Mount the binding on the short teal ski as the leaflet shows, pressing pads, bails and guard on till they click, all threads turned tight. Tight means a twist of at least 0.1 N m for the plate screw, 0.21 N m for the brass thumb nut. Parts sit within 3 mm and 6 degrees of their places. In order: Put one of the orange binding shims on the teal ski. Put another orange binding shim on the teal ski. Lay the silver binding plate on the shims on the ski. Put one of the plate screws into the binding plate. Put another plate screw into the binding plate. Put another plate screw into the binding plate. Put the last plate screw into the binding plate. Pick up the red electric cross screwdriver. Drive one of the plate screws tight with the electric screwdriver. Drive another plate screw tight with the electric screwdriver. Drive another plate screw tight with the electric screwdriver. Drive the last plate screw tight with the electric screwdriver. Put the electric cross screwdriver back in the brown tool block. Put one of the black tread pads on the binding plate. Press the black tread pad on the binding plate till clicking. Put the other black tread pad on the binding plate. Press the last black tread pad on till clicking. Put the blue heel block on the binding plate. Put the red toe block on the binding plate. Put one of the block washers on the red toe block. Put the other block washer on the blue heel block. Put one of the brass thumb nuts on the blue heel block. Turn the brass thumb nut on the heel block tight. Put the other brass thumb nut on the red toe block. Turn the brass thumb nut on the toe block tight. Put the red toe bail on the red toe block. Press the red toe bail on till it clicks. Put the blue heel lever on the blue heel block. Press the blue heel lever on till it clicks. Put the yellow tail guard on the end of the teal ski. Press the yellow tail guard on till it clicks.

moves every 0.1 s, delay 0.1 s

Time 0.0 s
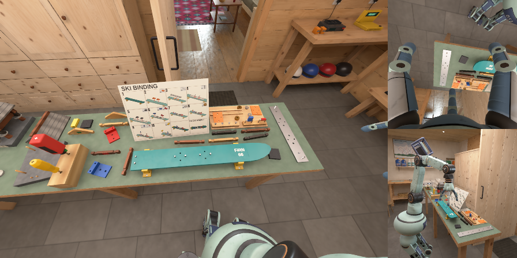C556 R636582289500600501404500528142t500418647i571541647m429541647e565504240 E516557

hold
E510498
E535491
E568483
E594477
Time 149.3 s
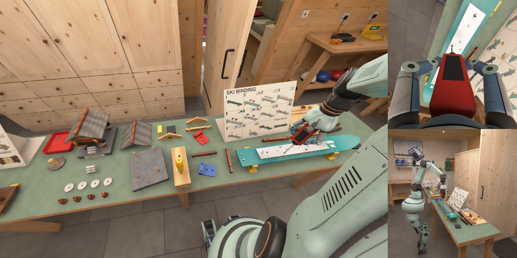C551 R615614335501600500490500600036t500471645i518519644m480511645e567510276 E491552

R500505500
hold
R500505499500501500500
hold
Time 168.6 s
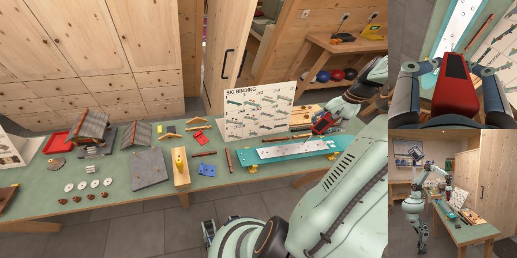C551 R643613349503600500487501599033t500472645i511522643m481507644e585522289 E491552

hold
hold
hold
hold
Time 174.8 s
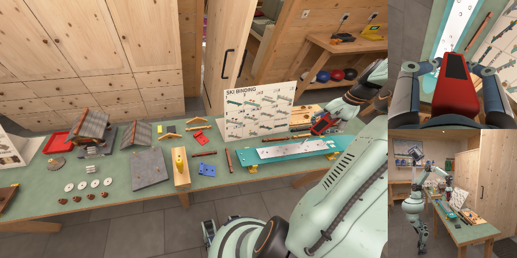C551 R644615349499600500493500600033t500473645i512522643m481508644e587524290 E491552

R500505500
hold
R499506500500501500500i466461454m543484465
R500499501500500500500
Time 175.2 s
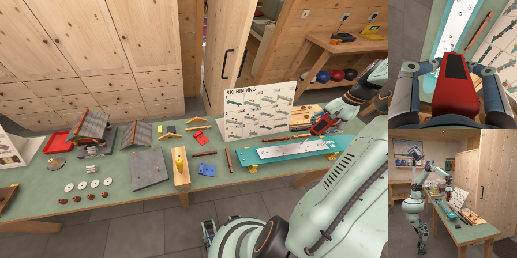C551 R644615349499600500493500600033t500473645i513522643m482509644e587524290 E491552

hold
R500500500i460463453m537481468
Ri456466452m532479471
Rt500539474i449469451m524475475
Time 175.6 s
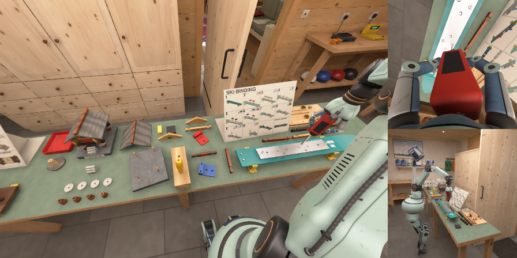C551 R644615349499600500492500600034t500474644i527517645m494515642e587524290 E491552

Rt500537475i446471451m521472476
hold
R500499499500500500500i446472450m520471475
R500499499500498500500
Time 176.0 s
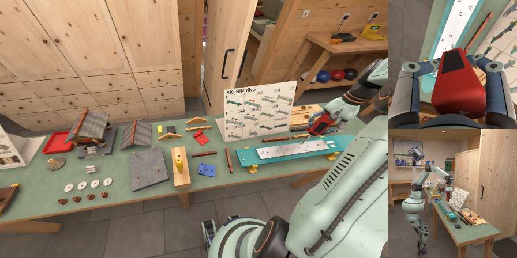C551 R644615349499600500491500600034t500475644i529517645m495515643e587524290 E491552

R500499499500494500500t501538475i446473450m520470475
R500499499500491500500
R500497500500491500500t501538475i446472446m521469474
R501496500500493500500t501537475i447471445m523469473
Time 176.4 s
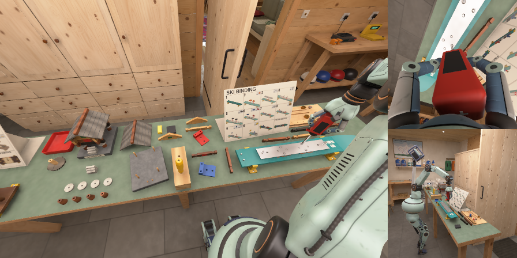C551 R644615349499600499480500598033t500475644i525519644m491514643e587524290 E491552

R501495500500497500500t502538475i449470446m525470472
R500495500500500500500t502538475i450470447
R500495500500501500500t502538475i451470447m527470471
Rt502538475i451471447
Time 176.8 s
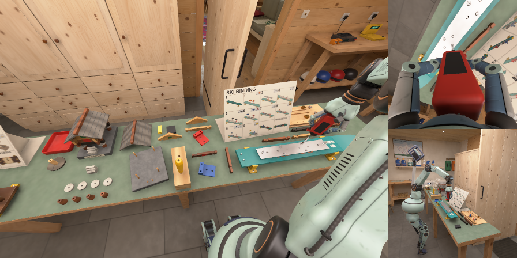C551 R644615349499600499471500596033t500474644i521521644m488512644e587524290 E491552

Rt502538475
Rt502538475m527470471
R500495500500502500500t502538475
R500494500500500500500t502538475i452471448
R500493501500497501500t502538475m527469471
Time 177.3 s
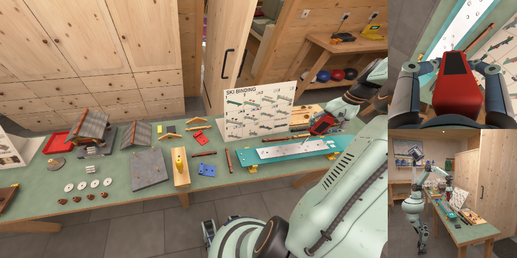C551 R644615349500600499470501595032t500474644i519522643m487512644e586524290 E491552

R500492501500496501500t502539475i453471448m528469470
R500492501501497500500i462463460m537476458
R500492501501499500500
R500492500
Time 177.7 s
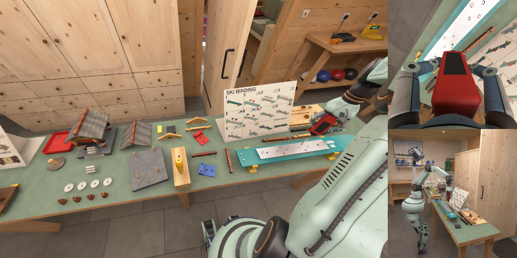C551 R644614350499600499462500592032t500472645i511524642m485509645e586524290 E491552

hold
hold
R500492500500498500500
R499491500500495500500
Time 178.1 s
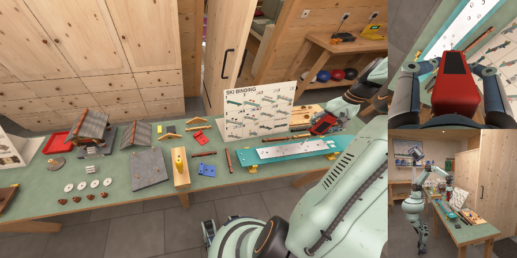C551 R644614350499600500462500592031t500472645i512523643m486509644e586524290 E491552

R499491499500494500500
R499499498500494500500t500541473i469464464m539483461
hold
R499500500
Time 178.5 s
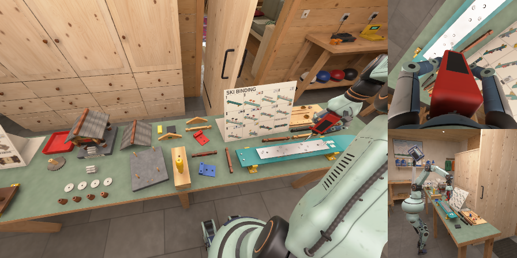C551 R644612350500600500454500589030t500472645i507523641m484505643e586524290 E491552

Rt500541472i471463464
hold
hold
R500498499
R499496499500501500500i471462464m540484460
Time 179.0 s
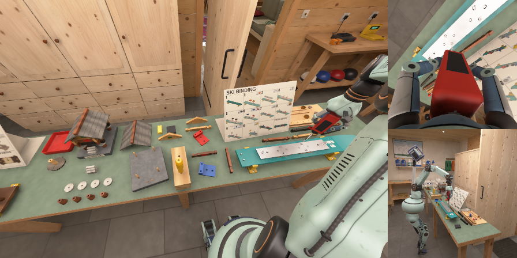C551 R644612350499600500454500589030t500472645i507523641m484505643e586523290 E491552

R495492498
R488488498500499500500
R475488498500496500500
R462491497500494500500i472461464m541485461
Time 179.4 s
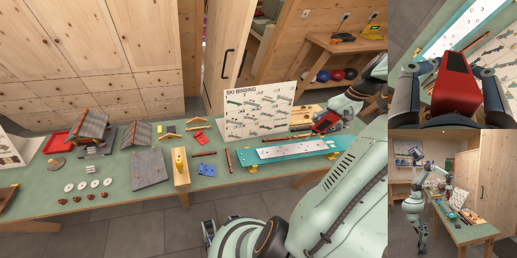C551 R641609349500600500454500589030t500472645i508523641m484505643e584522288 E491552

R453495496500493500500
R449497495500492500500
R448499494499492500500
R448499495499492500500
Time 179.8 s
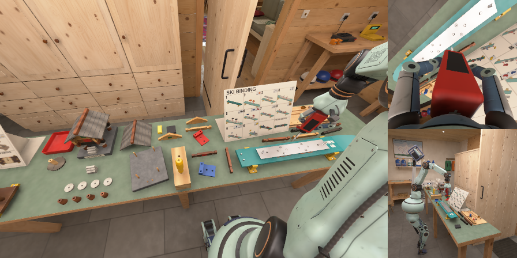C551 R623607348500600500445500583030t500472645i508523641m484505643e573515283 E491552

R449499495500492501500
R449499495500492501500
R448499495500491501500
R448499495500491500500i472460464m541486461
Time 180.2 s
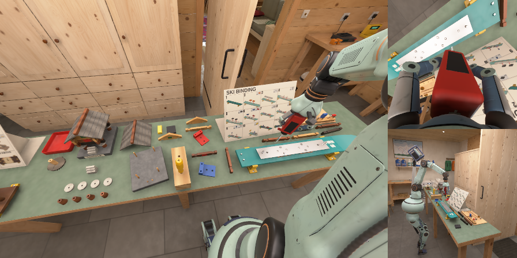C551 R600607346501600500435500576030t500472645i508523641m484505643e562510275 E491552

R448499495499492500500
R449499495499492501500
R448500495500491501500
R448500495500491501500t499541472i472459463
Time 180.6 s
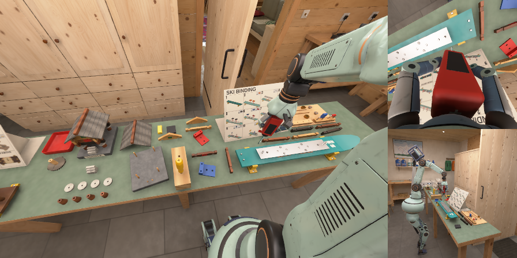C551 R578607343501600500426501567030t500472645i508523642m485506643e555507268 E491552

R448499495500492501500
R448499496500492501500
R448500496500492501500
R449499496500492501500
